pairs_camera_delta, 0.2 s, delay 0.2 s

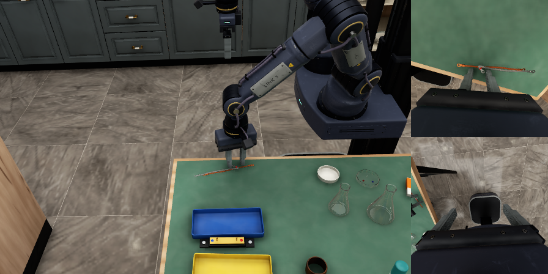R 73 -302 1205, 6 75 66, 2 -66 75, 110. L 91 75 1093, 6 76 65, -98 18 -13, 29. Camera 790, -5 -75 -66

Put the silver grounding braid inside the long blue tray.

R: position x=+0 y=+0 z=+0 rotation rx=-0.1 ry=+0.0 rz=+0.0 | L: position x=+0 y=+0 z=+0 grip=-29
